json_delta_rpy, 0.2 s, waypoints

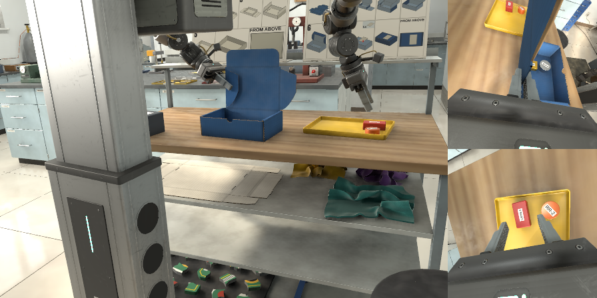R 670 -366 93, 20 -38 -90, -98 -14 -16, 58. L 595 108 149, -6 -82 -56, -100 4 4, 6. Base. Camera -595 -582 331, 81 50 -29, 51 -86 -5

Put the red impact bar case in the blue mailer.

{"right": {"position": {"x": 16.8, "y": -16.2, "z": -20.2}, "rotation": {"roll": 0.0, "pitch": -0.3, "yaw": -0.6}}, "left": {"position": {"x": 0.1, "y": 0.0, "z": -0.6}, "grip": 0.00}}
